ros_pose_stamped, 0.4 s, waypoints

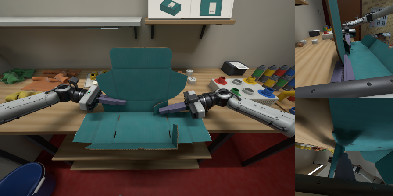R 475 -12 845, -14 94 -32, -99 -15 -1, 0. L 481 171 874, 13 -97 -20, -99 -15 6, 3. Base. Head 8 42. Camera 153 11 1211, 74 10 -67, 14 -99 0
right_pose: {position: {x: 0.4754, y: -0.0116, z: 0.8453}, orientation: {x: -0.618, y: 0.527, z: 0.442, w: 0.381}}
right_gripper: {position: 0.0000}
left_pose: {position: {x: 0.4808, y: 0.1711, z: 0.8744}, orientation: {x: 0.600, y: -0.491, z: 0.463, w: 0.430}}
left_gripper: {position: 0.0027}
base: {forward: 0.0000, left: 0.0000, turn_left: 0.000}
head: {pan: 0.140, tilt: 0.732}

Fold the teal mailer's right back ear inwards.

right_pose: {position: {x: 0.4669, y: -0.0282, z: 0.8473}, orientation: {x: -0.623, y: 0.536, z: 0.431, w: 0.372}}
right_gripper: {position: 0.0005}
left_pose: {position: {x: 0.4808, y: 0.1705, z: 0.8737}, orientation: {x: 0.601, y: -0.492, z: 0.464, w: 0.425}}
left_gripper: {position: 0.0000}
